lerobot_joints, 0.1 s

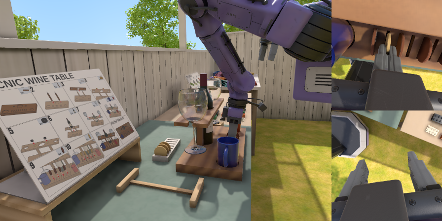R joints 153 74 46 117 -31 -106 12, 430 -297 1125, 10 18 -98, 87 -50 -1, 70. L joints 121 19 35 131 -87 -52 147, 342 125 845, 11 6 -99, 48 -88 0, 5. Torso joints 772. Base. Camera -105 809 1153, 75 -62 -24, -64 -76 -5
{"right_j1.pos": 153.0, "right_j2.pos": 73.8, "right_j3.pos": 45.8, "right_j4.pos": 117.2, "right_j5.pos": -30.6, "right_j6.pos": -106.0, "right_j7.pos": 12.5, "right_grip.pos": 75, "left_j1.pos": 121.1, "left_j2.pos": 19.5, "left_j3.pos": 35.5, "left_j4.pos": 131.4, "left_j5.pos": -87.4, "left_j6.pos": -51.6, "left_j7.pos": 146.8, "left_grip.pos": 5, "t1.pos": 771.8, "forward.pos": 0.0, "left.pos": 0.0, "turn_left.pos": 0.0}

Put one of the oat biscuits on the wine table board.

{"right_j1.pos": 153.0, "right_j2.pos": 73.8, "right_j3.pos": 45.8, "right_j4.pos": 117.2, "right_j5.pos": -30.6, "right_j6.pos": -106.0, "right_j7.pos": 12.5, "right_grip.pos": 75, "left_j1.pos": 119.8, "left_j2.pos": 18.9, "left_j3.pos": 35.0, "left_j4.pos": 130.7, "left_j5.pos": -89.1, "left_j6.pos": -51.1, "left_j7.pos": 147.7, "left_grip.pos": 6, "t1.pos": 771.8, "forward.pos": 0.0, "left.pos": 0.0, "turn_left.pos": 0.0}
